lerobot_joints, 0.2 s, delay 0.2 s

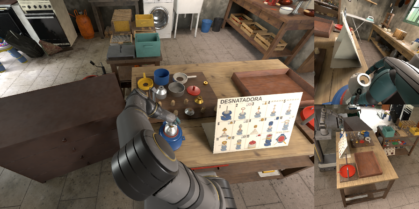R joints -85 36 -66 111 -7 75 157, 390 45 197, 34 -29 -90, -62 -78 2, 38, tips 12 5 105, 12 73 106, 5 37 60. Torso joints 571. Base. Head -6 49. Camera 17 152 741, 66 -7 -75, -10 -99 0
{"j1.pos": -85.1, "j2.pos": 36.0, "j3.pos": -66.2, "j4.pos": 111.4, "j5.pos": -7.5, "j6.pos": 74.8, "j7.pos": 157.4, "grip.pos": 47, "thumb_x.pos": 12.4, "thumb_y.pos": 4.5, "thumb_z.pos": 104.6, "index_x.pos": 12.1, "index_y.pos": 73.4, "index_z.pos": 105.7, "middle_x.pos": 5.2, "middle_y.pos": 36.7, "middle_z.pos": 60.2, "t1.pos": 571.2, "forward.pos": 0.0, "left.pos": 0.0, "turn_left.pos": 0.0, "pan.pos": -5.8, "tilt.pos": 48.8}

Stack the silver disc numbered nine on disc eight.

{"j1.pos": -83.7, "j2.pos": 37.8, "j3.pos": -64.4, "j4.pos": 112.0, "j5.pos": -6.0, "j6.pos": 72.7, "j7.pos": 157.8, "grip.pos": 29, "thumb_x.pos": 12.6, "thumb_y.pos": 7.0, "thumb_z.pos": 105.1, "index_x.pos": 12.2, "index_y.pos": 70.6, "index_z.pos": 105.9, "middle_x.pos": 5.2, "middle_y.pos": 36.7, "middle_z.pos": 60.2, "t1.pos": 571.2, "forward.pos": 0.2, "left.pos": 0.1, "turn_left.pos": 0.0, "pan.pos": -5.8, "tilt.pos": 48.8}
